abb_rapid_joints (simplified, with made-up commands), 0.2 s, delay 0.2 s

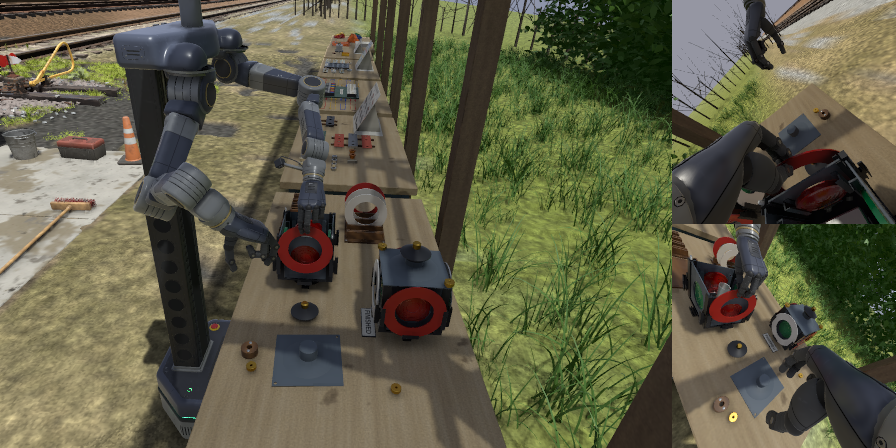R joints 97 49 -39 75 70 -106 -72, 294 -572 301, 0 0 -100, 87 50 0, 58, tips 15 10 124, 24 83 125, 6 83 125, -10 40 66, -21 39 59. L joints -17 77 -106 59 105 -26 -24, 390 -283 226, 0 -14 -99, -1 99 -14, 0, tips 15 -41 123, 24 -52 125, 6 -52 124, -10 -43 56, -22 -42 50. Torso joints 818. Base. Camera 480 -1352 841, 0 87 -48, 100 3 5
T_ROB_R: MoveAbsJ [97.0,49.2,-38.7,75.4,69.7,-106.2,-71.7], v10, fine, tool0;
T_ROB_R: g_MoveTo 57.8;
T_ROB_R: Set_thumb [14.7,10.3,124.2];
T_ROB_R: Set_index [24.0,83.0,125.4];
T_ROB_R: Set_middle [6.2,83.1,125.1];
T_ROB_R: Set_ring [-10.0,40.4,65.8];
T_ROB_R: Set_little [-21.3,38.9,59.3];
T_ROB_L: MoveAbsJ [-17.1,77.1,-106.3,59.2,104.9,-25.8,-24.0], v10, fine, tool0;
T_ROB_L: g_MoveTo 0.0;
T_ROB_L: Set_thumb [14.9,-41.1,123.0];
T_ROB_L: Set_index [23.8,-51.5,125.3];
T_ROB_L: Set_middle [6.4,-52.0,124.2];
T_ROB_L: Set_ring [-10.4,-43.3,55.8];
T_ROB_L: Set_little [-22.1,-41.7,50.5];
Set_torso [818.4];
Set_base [0.0,0.0,0.0];

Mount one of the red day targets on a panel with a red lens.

T_ROB_R: MoveAbsJ [97.0,49.1,-38.7,75.4,69.7,-106.1,-71.8], v10, fine, tool0;
T_ROB_R: g_MoveTo 57.2;
T_ROB_R: Set_thumb [14.7,10.4,124.3];
T_ROB_R: Set_index [24.0,83.1,125.4];
T_ROB_R: Set_ring [-10.0,40.2,65.5];
T_ROB_R: Set_little [-21.0,38.9,59.5];
T_ROB_L: MoveAbsJ [-18.5,74.2,-107.3,56.3,105.1,-23.5,-25.9], v80, fine, tool0;
T_ROB_L: Set_thumb [24.1,-91.2,84.0];
T_ROB_L: Set_index [14.5,-20.8,105.3];
T_ROB_L: Set_middle [3.5,-26.9,105.3];
T_ROB_L: Set_ring [-9.7,-42.8,55.7];
T_ROB_L: Set_little [-21.7,-41.7,50.4];
Set_torso [819.4];
Set_base [0.0,0.1,0.0];
